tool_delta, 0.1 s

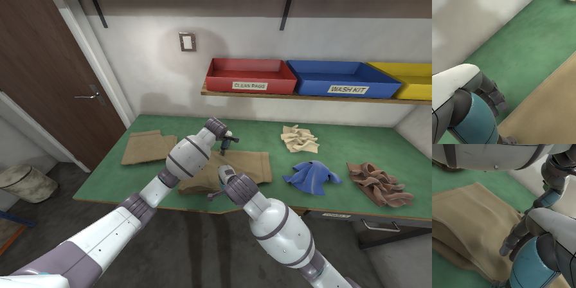R 38 631 343, -2 100 9, -14 -9 99, 45, tips 21 25 153, 29 90 155, 6 91 154. L 52 634 575, -2 100 -6, -33 -7 -94, 46, tips 22 -25 153, 30 -91 155, 6 -91 154. Base. Head 6 46. Camera 1469, 0 72 70, 100 0 0

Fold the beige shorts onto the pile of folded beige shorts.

R500499507500500499501t500499500i500500500m500500500 L500500507500500500501t500500500i500500500m500500500 B500500500
